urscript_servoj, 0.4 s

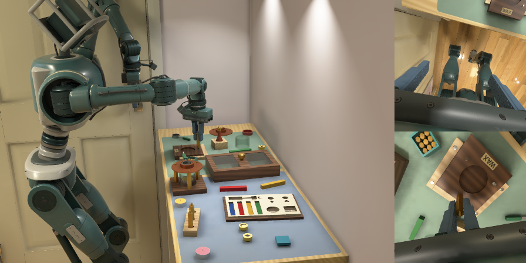R joints 93 8 -102 75 -83 80 -166, 501 4 927, 0 0 -100, -78 63 0, 13. L joints 163 21 -138 137 -36 50 -115, 264 117 1060, 0 0 -100, 0 -100 0, 110. Torso joints 398. Base. Camera 281 -1812 1594, 11 94 -33, 99 -13 -3
servoj([1.6301, 0.1461, -1.7885, 1.3009, -1.4572, 1.3893, -2.8951]) # right
rq_move(225) # right
servoj([2.8453, 0.3665, -2.4074, 2.3975, -0.6331, 0.8650, -2.0147]) # left
rq_move(0) # left
set_torso([0.398])
set_base([0.000, 0.000, 0.0000])

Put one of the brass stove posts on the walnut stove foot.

servoj([1.6175, 0.1416, -1.7955, 1.2942, -1.4660, 1.3794, -2.8955]) # right
rq_move(234) # right
servoj([2.8440, 0.3667, -2.4086, 2.3964, -0.6338, 0.8651, -2.0159]) # left
